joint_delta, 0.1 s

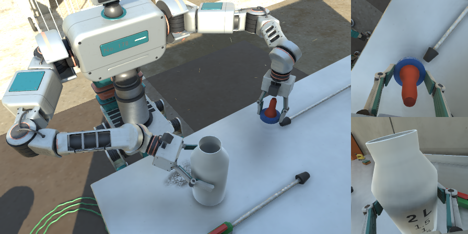R joints 88 31 -83 94 -152 32 -142, 773 3 940, 69 64 -34, 68 -73 -1, 109. L joints 102 49 -86 83 -128 115 -70, 650 378 877, 0 -1 -100, 91 41 0, 75. Torso joints 195. Camera 1130 -277 1598, -65 32 -69, 50 86 -8

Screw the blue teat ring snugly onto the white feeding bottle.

R505501500508502507500494 L527476523496472572728491
